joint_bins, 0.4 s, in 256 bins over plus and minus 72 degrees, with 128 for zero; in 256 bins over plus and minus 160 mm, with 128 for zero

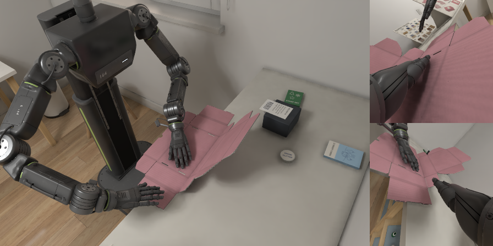R joints 29 65 -43 87 113 -48 -65, 500 -318 846, 11 18 -98, 52 83 21, 25, tips 47 87 63, 22 120 82, 4 129 85, -15 122 82, -34 103 71. L joints 21 22 -59 101 11 -43 21, 446 -49 767, 20 -18 -96, -69 67 -27, 25, tips 46 -87 62, 23 -120 82, 4 -129 85, -15 -121 82, -33 -103 71. Torso joints 727. Base. Camera 954 -533 1665, -48 52 -71, 79 61 -9

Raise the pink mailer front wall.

126 124 128 123 128 129 123 78 128 128 128 128 128 128 128 128 128 128 128 128 128 128 128 127 126 127 121 126 135 127 33 128 128 128 127 127 128 128 129 129 128 128 127 128 128 128 145 128 128 128
